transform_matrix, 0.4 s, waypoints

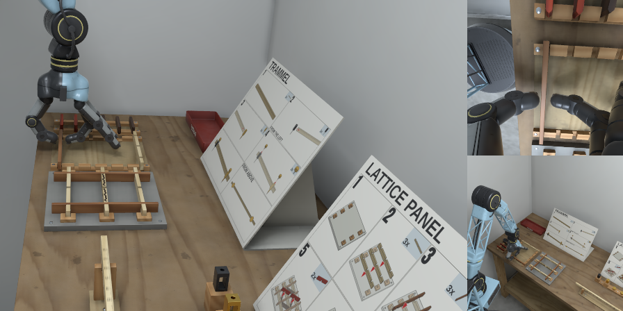R 498 -52 14, -2 0 -100, 96 -29 -3, 16, tips 0 -21 158, 30 120 161, 0 18 160, -30 123 159. Camera 115 -1386 569, 51 78 -38, 86 -50 11
matrix: 0.287 0.958 -0.025 0.498 0.958 -0.286 0.005 -0.052 -0.002 -0.025 -1.000 0.014; gripper: 0.016; thumb: 0.000 -0.021 0.158; index: 0.030 0.120 0.161; middle: 0.000 0.018 0.160; ring: -0.030 0.123 0.159

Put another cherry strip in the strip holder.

matrix: 0.213 0.977 -0.029 0.499 0.977 -0.213 0.006 -0.062 -0.001 -0.030 -1.000 0.051; index: 0.030 0.125 0.157; middle: 0.000 0.019 0.160; ring: -0.030 0.124 0.157
